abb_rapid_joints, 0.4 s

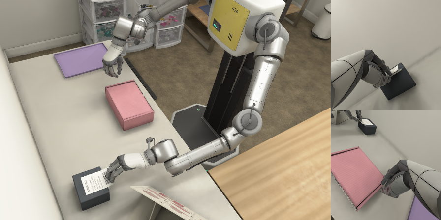R joints 38 31 -35 112 39 -92 39, 628 -127 146, -18 3 -98, 94 31 -16, 6, tips 17 39 134, 25 62 135, 6 61 135, -11 63 132. L joints 41 43 -49 52 -91 -14 157, 858 334 88, 71 -5 -70, -70 5 -71, 0, tips 17 -42 133, 26 -57 136, 7 -59 135, -11 -55 132. Torso joints 767. Base. Camera 1047 842 1095, -41 -52 -75, -86 50 11
T_ROB_R: MoveAbsJ [38.4,31.4,-34.5,112.2,39.3,-92.2,39.3], vmax, fine, tool0;
T_ROB_R: g_MoveTo 5.9;
T_ROB_R: Set_thumb [16.7,39.5,134.4];
T_ROB_R: Set_index [24.7,61.7,135.5];
T_ROB_R: Set_middle [6.3,61.3,134.8];
T_ROB_R: Set_ring [-11.1,62.6,131.6];
T_ROB_L: MoveAbsJ [40.6,42.9,-48.7,51.5,-90.9,-14.3,157.3], vmax, fine, tool0;
T_ROB_L: g_MoveTo 0.0;
T_ROB_L: Set_thumb [17.3,-42.4,133.5];
T_ROB_L: Set_index [26.0,-56.9,135.5];
T_ROB_L: Set_middle [6.8,-58.8,135.4];
T_ROB_L: Set_ring [-10.8,-55.2,131.8];
Set_torso [767.2];
Set_base [0.0,0.0,0.0];

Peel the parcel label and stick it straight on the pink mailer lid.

T_ROB_R: MoveAbsJ [38.4,31.5,-34.5,112.4,39.3,-92.3,39.4], vmax, fine, tool0;
T_ROB_R: g_MoveTo 5.6;
T_ROB_R: Set_thumb [16.3,39.6,134.4];
T_ROB_R: Set_index [24.5,61.4,134.8];
T_ROB_R: Set_middle [6.3,61.3,134.9];
T_ROB_R: Set_ring [-11.1,62.7,131.6];
T_ROB_L: MoveAbsJ [38.4,45.6,-47.3,61.9,-62.7,-14.9,128.5], vmax, fine, tool0;
T_ROB_L: Set_thumb [17.7,-60.2,126.5];
T_ROB_L: Set_index [22.7,-44.8,130.5];
T_ROB_L: Set_middle [6.3,-52.0,132.5];
T_ROB_L: Set_ring [-10.8,-49.7,128.8];
